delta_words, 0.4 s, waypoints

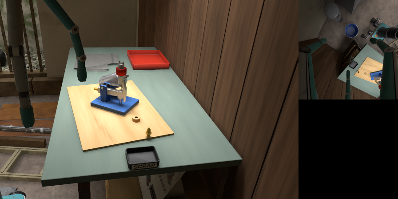R -170 179 360, 0 100 0, -30 0 95, 161, tips 0 -87 200, 75 43 200, -75 43 200. Camera 562, 3 46 89, 100 -5 0

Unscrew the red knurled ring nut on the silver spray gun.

R right 8 down 91 away 23 cw 1 close 32t500518500i485492500m515492500
